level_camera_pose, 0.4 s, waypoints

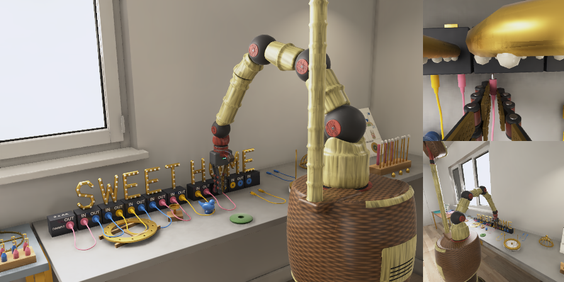R 22 624 1756, -3 100 5, 84 0 55, 10. Base. Camera 671, -1 22 97, 100 3 0
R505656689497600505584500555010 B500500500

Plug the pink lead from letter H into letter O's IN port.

R504656692498600504584500555000
